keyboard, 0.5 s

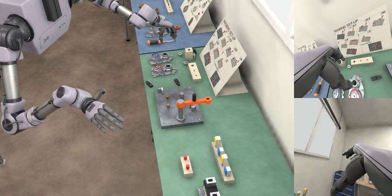R -158 868 854, 75 44 -50, 8 -80 -59, 96, tips 15 -12 123, 26 105 124, 5 106 125, -16 106 122, -40 102 103. L 47 1073 1723, 7 99 -8, -85 1 -53, 68, tips 15 -5 125, 24 -88 125, 5 -89 125, -15 -89 122, -37 -89 109. Base. Camera 1333, -5 66 75, 100 7 0

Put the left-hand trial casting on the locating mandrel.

L> a24 f93 w89 k2 q34 j6
